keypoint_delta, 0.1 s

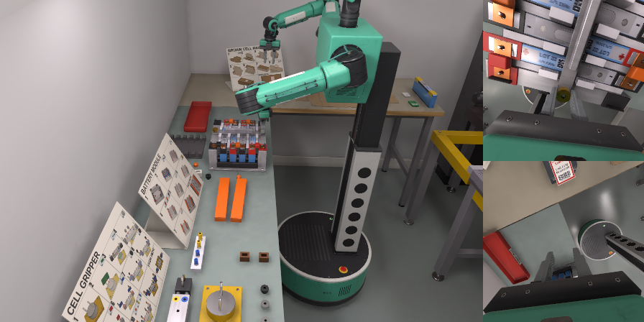R 169 707 2133, 1 100 0, 97 -1 -25, 37. L 118 918 1696, 0 100 1, -7 -1 100, 25. Base. Camera 1056, 1 55 84, 100 -1 0

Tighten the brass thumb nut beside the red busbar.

R500500499500499501500499501 L500500499520499486484499511 B500500500
